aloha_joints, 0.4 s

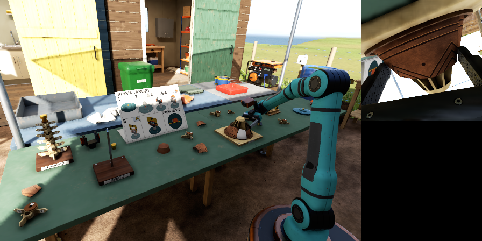R joints 41 11 115 52 105 -127, 558 -205 57, 9 94 -33, -98 15 16, 99. Base. Camera 52 922 599, 63 -66 -41, -71 -70 3
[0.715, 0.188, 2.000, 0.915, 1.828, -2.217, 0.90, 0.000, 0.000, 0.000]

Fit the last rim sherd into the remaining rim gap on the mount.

[0.715, 0.191, 2.001, 0.914, 1.827, -2.219, 0.99, 0.000, 0.000, 0.000]
